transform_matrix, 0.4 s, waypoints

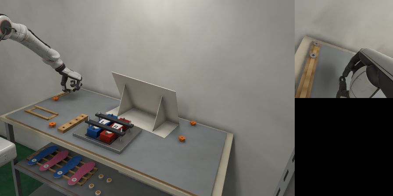R 750 96 64, 0 1 -100, 90 -43 0, 6, tips 24 46 155, 25 83 157, 9 64 89, -14 60 80, -31 59 72. Base. Camera -339 -911 683, 85 36 -39, 43 -90 11
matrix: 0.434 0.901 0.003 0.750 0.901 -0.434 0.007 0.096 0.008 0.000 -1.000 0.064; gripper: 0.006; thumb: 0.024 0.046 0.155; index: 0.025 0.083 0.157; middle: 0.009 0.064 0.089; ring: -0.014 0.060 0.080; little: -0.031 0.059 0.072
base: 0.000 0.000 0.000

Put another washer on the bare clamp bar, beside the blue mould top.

matrix: 0.388 0.921 -0.003 0.713 0.921 -0.388 0.005 0.000 0.003 -0.005 -1.000 0.076; gripper: 0.000; thumb: 0.025 0.052 0.153; index: 0.026 0.077 0.155; ring: -0.015 0.062 0.079; little: -0.030 0.059 0.073
